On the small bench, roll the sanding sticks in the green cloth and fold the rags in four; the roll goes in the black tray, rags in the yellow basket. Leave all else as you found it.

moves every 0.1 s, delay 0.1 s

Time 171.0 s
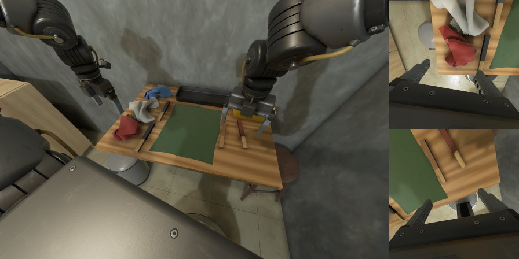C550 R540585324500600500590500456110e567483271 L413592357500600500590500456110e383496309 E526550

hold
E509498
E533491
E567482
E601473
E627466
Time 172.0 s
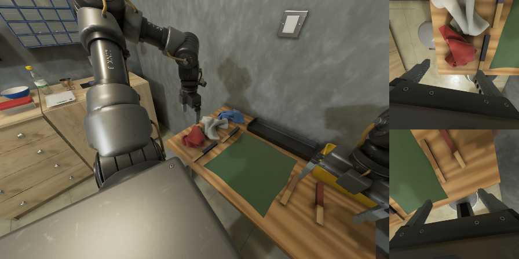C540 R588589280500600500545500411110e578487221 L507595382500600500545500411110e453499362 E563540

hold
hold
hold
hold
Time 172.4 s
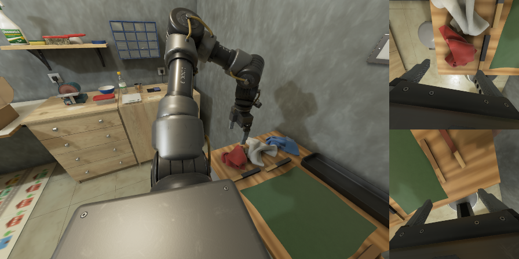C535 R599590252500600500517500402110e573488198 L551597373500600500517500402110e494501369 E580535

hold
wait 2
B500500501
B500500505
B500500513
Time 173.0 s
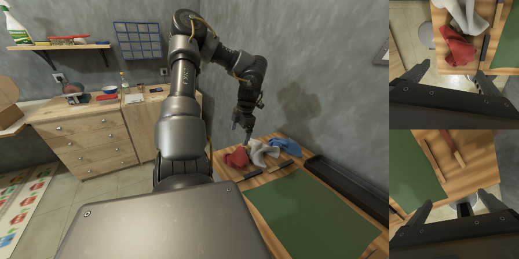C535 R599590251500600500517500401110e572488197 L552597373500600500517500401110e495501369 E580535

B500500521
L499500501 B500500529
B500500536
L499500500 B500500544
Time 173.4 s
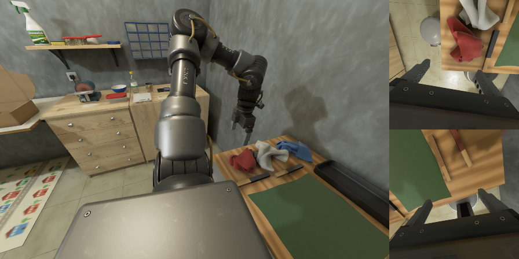C535 R599590251500600500517500401110e572488196 L552597373500600500517500401110e497501369 E580535

B500500551
R499500501 L499500500 B500500556
B500500562
L499500500 B500500567
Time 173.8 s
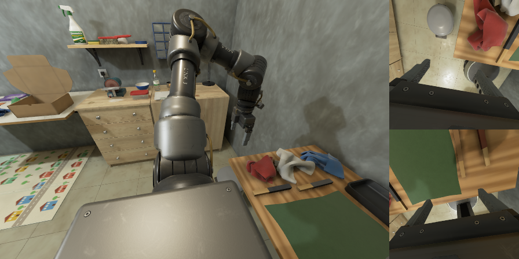C535 R599590251500600500517500401110e572488196 L552597373500600500517500401110e498501369 E580535

L499499500 B500500573
B500500577
B500500581
L499500500 B500500583
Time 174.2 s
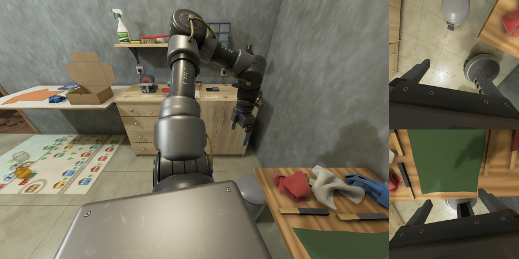C535 R599590251500600500517500401110e571488195 L552597373500600500517500401110e499501369 E580535

B500500585
R500499500 B500500587
B500500589
B500500588
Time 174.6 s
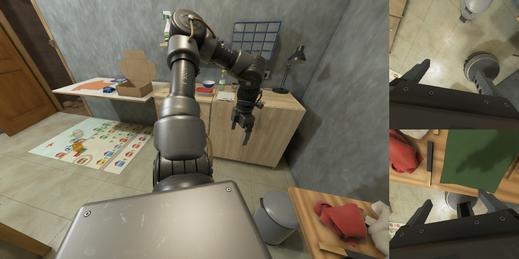C535 R599590251500600500517500401110e571488195 L552597373500600500517500401110e499501369 E580535

B500500588
B500500587
B500500585
B500500583
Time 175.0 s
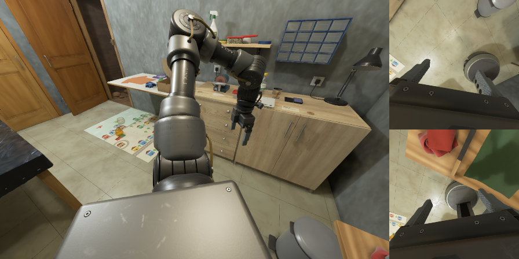C535 R599590251500600500517500401110e571488195 L552597373500600500517500401110e499501369 E580535

B500500579
B500500575
B500500570
R500500499 B500500565
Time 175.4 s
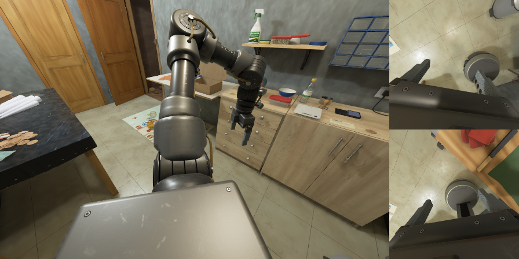C535 R599590251500600500517500401110e572488196 L552597373500600500517500401110e498501369 E580535

B500500560
R500500499 B500500554
B500500546
L501500499 B500500539
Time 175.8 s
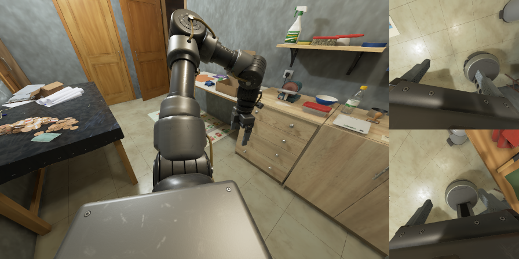C535 R599590251500600500517500401110e572488196 L552597373500600500517500401110e497501369 E580535

B500500532
B500500525
R500500499 L501499499 B500500517
R500500498 L501499499 B500500509
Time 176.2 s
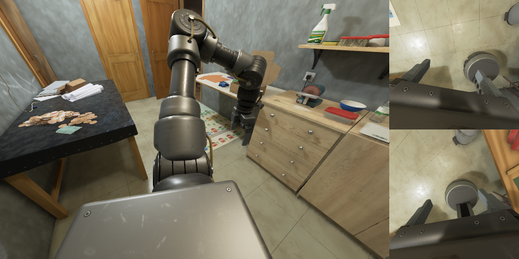C535 R599590251500600500517500401110e572488197 L552597373500600500517500401110e496501369 E580535

B504500503
B516500500
B532500500
B546500500
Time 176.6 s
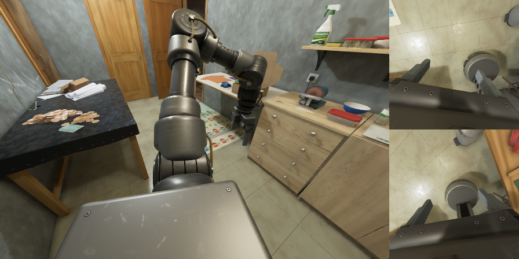C535 R600590251501600500517500401110e574488198 L553596373501600500516500401110e497501370 E580535

B554500500
B557500499
B552500500
L499499499 B539500500
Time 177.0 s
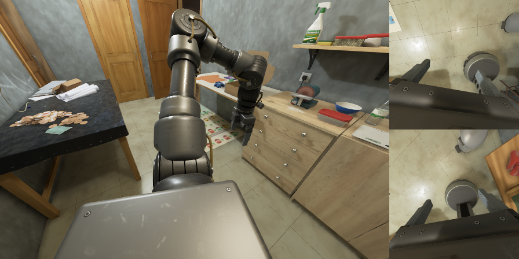C535 R599590251500600500517500401110e569488197 L552597373500600500517500401110e492501369 E580535

B523500500
B508500498
B501500493
B499500485
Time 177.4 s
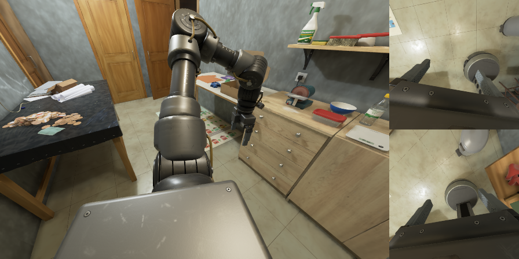C535 R599590251500600500517500401110e573488197 L552597373500600500517500401110e495501369 E580535

B499500475
B500500466
R502501499 L502500499 B500500457
B500500450
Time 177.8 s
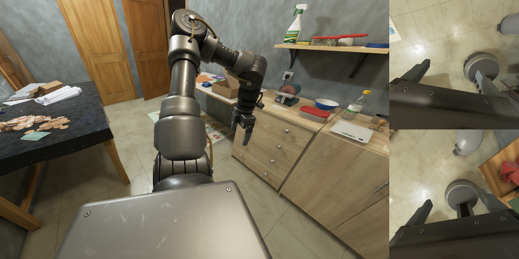C535 R599590251500600500517500401110e572488198 L552597373500600500517500401110e493501369 E580535

R500499498 L500499499 B500500442
L501499499 B500500435
B500500430
B500500425
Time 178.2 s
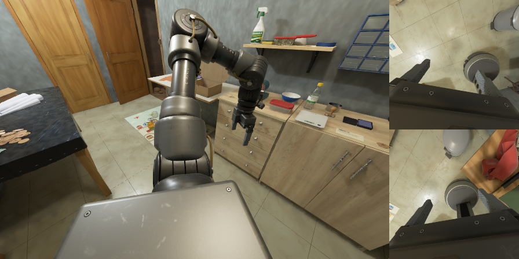C535 R600590250500600500517500401110e572488197 L553597373500600500517500401110e496501369 E580535

B500500421
B500500418
B500500415
R500500499 B500500413
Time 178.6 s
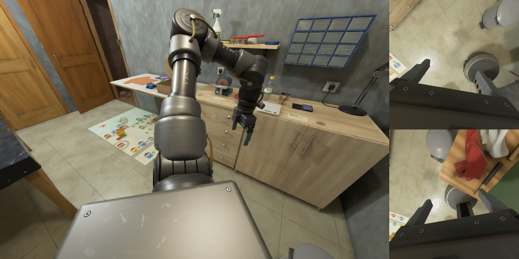C535 R600590250500600500517500401110e573488200 L553597373500600500517500401110e491501369 E580535

B500500413
L500500499 B500500413
B500500415
B500500417
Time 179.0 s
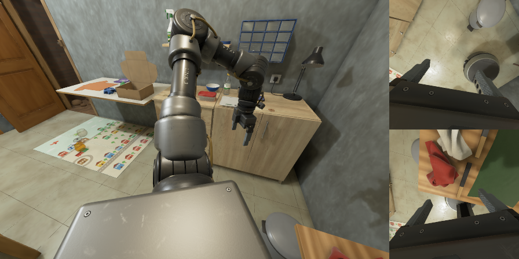C535 R600590250500600500517500401110e573488200 L553597373500600500517500401110e491501369 E580535

B500500420
B500500424
B500500430
L499499500 B500500436
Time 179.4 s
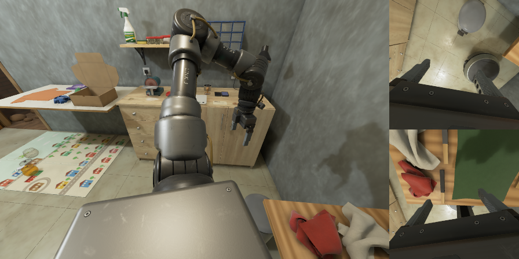C535 R600590250500600500517500401110e572488197 L553597373500600500517500401110e496501369 E580535

B500500443
B500500450
R499500501 L499500500 B500500458
B500500465
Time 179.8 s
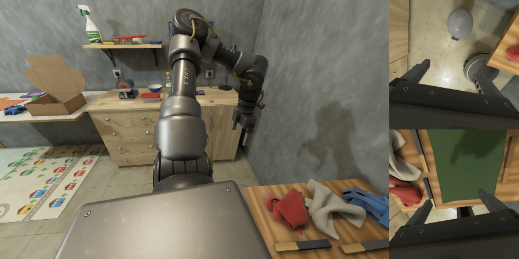C535 R600590250500600500517500401110e573488198 L553597373500600500517500401110e494501369 E580535

L499500501 B500500474
L499500501 B500500484
R499500501 L498500501 B500500493
hold
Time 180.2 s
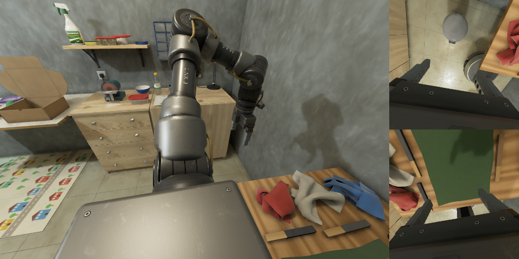C535 R599590251500600500517500401110e572488198 L553597373500600500517500401110e495501369 E580535

hold
hold
hold
hold
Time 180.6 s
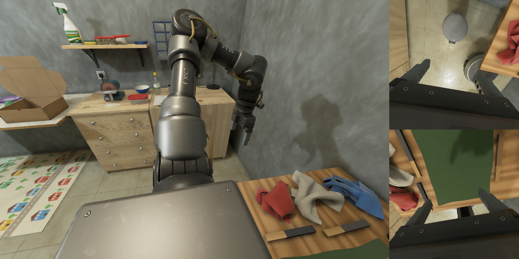C535 R599590251500600500517500401110e572488197 L552597373500600500517500401110e495501369 E580535

R500496500e500496500 L500496500e500496500
R500489500e500489500 L500489500e500489500
R500481500e500481500 L500480500e500481500
R500474499e499476499 L500474499e499476499
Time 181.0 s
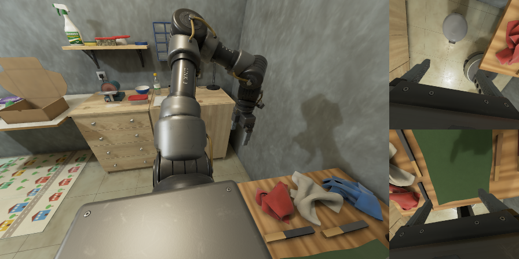C535 R599590251500600500517500401110e572488197 L552597373500600500517500401110e495501369 E580535

R500471499e498474498 L500471499e499474498
R500473500e499476499 L500474500e499475499
R499476500e500477500 L500476500e500476499
R500478500e500477500 L500477500e500477500
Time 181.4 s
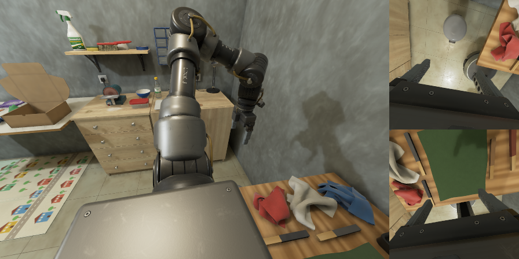C535 R599589251500600500517500401110e572489197 L552595373500600500517500401110e495501369 E580535

R500478500e500477500 L500477500e500477500
R500478500e500477500 L500477500e500477500
R500480499e501479501 L499480499e501479501
R500486499e503482502 L500486499e502483503
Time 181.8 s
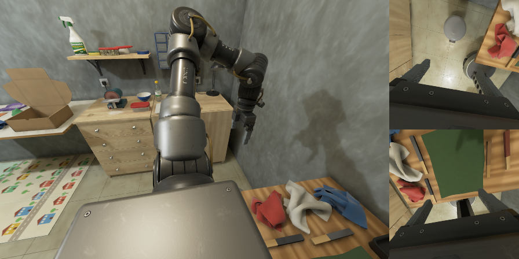C535 R599589251500600500517500401110e572488197 L552595373500600500517500401110e495500369 E580535

L500494500
hold
hold
hold
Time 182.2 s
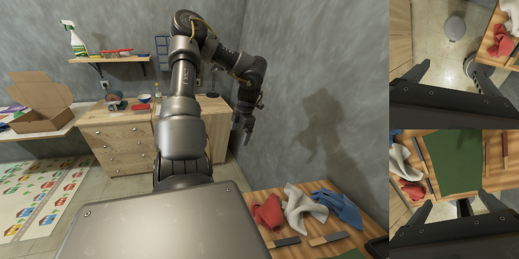C535 R599591251500600500517500401110e573488198 L552597373500600500517500401110e495501369 E580535

hold
hold
R500499500 E491502
E469507
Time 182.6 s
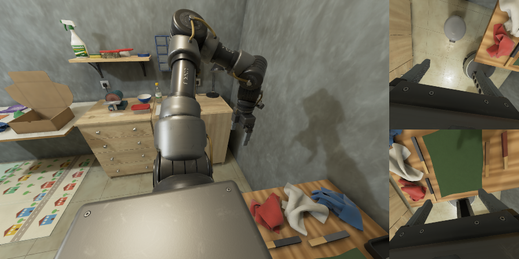C535 R599591251500600500517500401110e573488198 L552597373500600500517500401110e495501369 E580535

E438515
E405524
E376531
E354537
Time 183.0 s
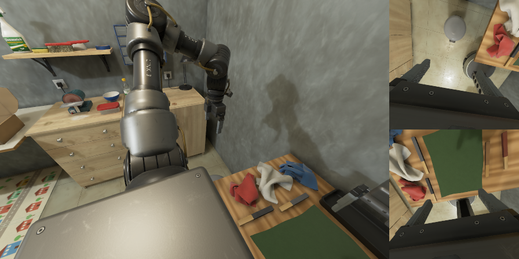C539 R590589276500600500541500409110e578487218 L513596382500600500541500409110e459500364 E565539

E341540
E339540
E347538
E365534
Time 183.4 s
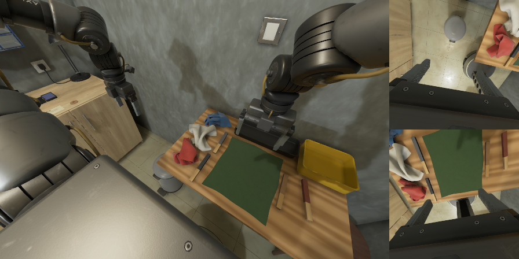C548 R543586322500600500588500453110e569484268 L418592360500600500588500452110e386496313 E528548

E391527
E425519
hold
hold
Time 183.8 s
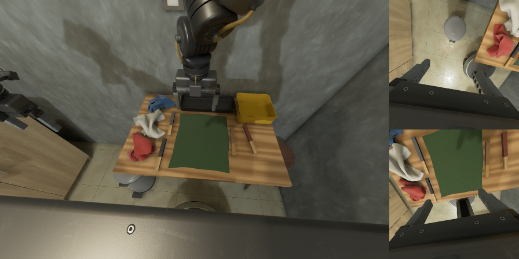C555 R498584333500600500600500497110e545481297 L369590311500600500600500497110e361494255 E501555

hold
hold
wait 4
L501501499
L501504498501500498500
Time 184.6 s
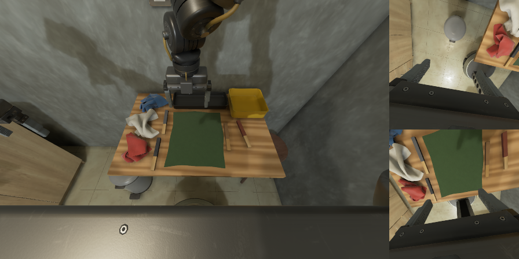C555 R495583333500600500600500499110e543481298 L367590308500600500600500499110e360494252 E500555

L501507496501500497500
L501510494502501495500
L502514493502501494500
L505518493503502492500
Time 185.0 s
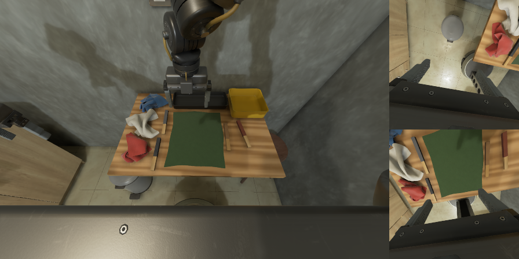C555 R495583333500600500600500499110e543481298 L367593307505600502600495498110e358497249 E500555

L509521493503503491500
L514524494504504490500e480535484
L519527495505504489500e479542484
L525531497506506487500e479547486
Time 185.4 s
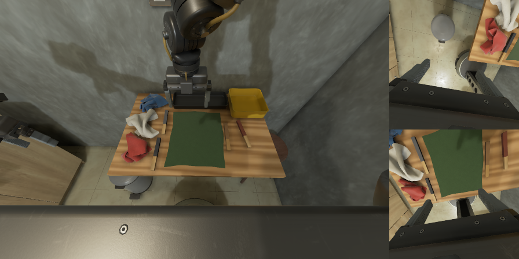C555 R495583333500600500600500499110e543481298 L371602304518598506598483494110e351507244 E500555

L532531500506508486500e481549491
L540532503507510485500e483555496
L550531506508512485500e485560500
L559528510509514484500e489563508
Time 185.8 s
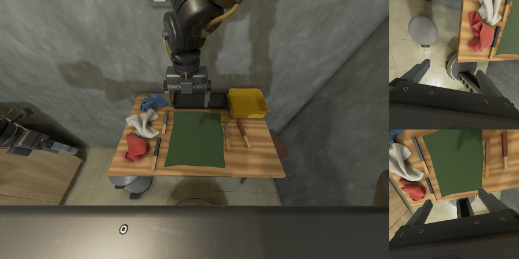C555 R496583334500600500600500499110e543481298 L387616305540591512590463478110e342533240 E500555

L568524512510516484500e494564518
L575518513511518484500e499562525
L581512513513522484500e505559534
L584506511515526486500e511554543
